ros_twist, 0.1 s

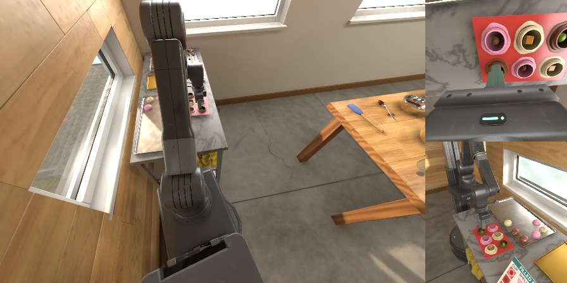R 581 -211 56, 0 0 -100, 97 -22 0, 0. Base. Camera -101 -27 692, 52 -21 -83, -37 -93 0

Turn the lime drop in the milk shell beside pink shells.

twist: {linear: {x: -0.010, y: -0.036, z: -0.007}, angular: {x: 0.00, y: 0.00, z: 0.00}}
gripper: {position: 0.000}
cmd_vel: {linear: {x: 0.000, y: 0.000}, angular: {z: 0.00}}
